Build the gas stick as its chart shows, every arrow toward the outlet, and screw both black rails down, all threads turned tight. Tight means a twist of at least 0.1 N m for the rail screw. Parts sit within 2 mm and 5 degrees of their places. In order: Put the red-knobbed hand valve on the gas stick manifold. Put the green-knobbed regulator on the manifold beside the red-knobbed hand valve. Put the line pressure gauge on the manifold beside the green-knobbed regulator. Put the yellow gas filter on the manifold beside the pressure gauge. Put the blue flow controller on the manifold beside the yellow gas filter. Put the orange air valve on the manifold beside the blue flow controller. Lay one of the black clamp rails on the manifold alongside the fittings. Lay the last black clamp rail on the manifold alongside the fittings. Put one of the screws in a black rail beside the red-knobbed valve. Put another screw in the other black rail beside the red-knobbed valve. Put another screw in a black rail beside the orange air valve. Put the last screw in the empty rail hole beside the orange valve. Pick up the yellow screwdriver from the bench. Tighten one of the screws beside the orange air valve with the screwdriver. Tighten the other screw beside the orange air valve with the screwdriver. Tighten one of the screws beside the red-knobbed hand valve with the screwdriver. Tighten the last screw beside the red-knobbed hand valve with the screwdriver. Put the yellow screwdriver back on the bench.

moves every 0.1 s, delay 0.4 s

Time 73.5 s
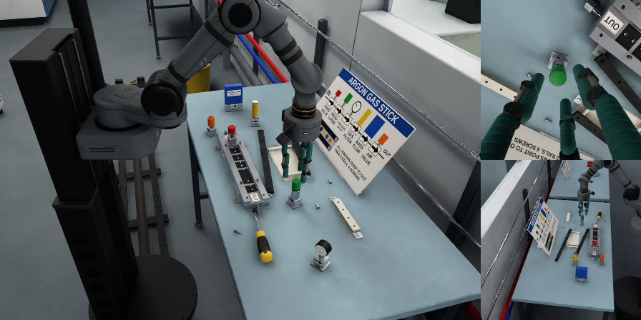C536 R539683479499600501400499499048e499566480

R500500501
hold
R500500501
R500500501
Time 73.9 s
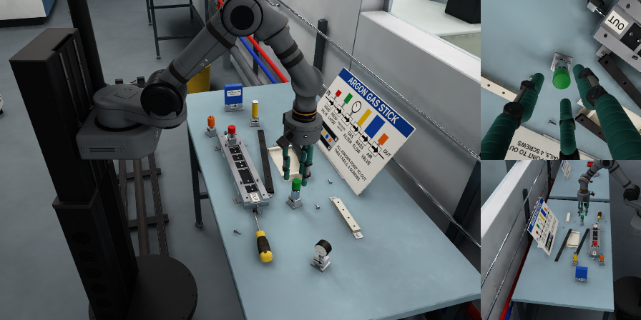C536 R540685478499600500400499500048e500567479

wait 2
R500510500
R500520500
R500522500
R500517500
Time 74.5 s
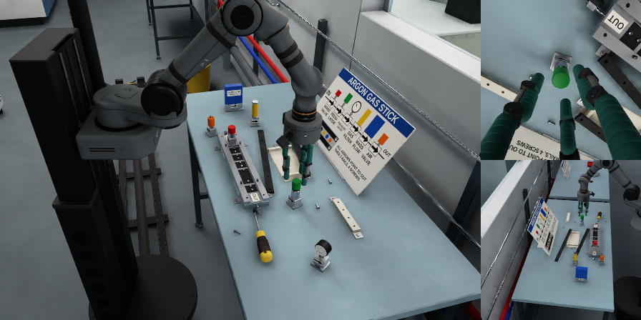C536 R540685479499600500400499499048e500567480

R499509500
hold
hold
R501500500500500500460
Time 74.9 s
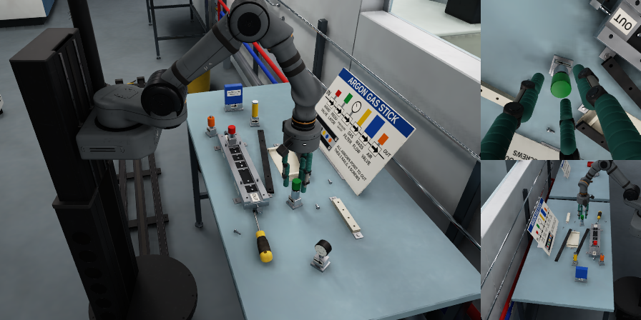C536 R540692479499600500400499499048e504570480

R500500500500500500460
R500500500500500500460
R500499500500500500460
R500500500500500500466
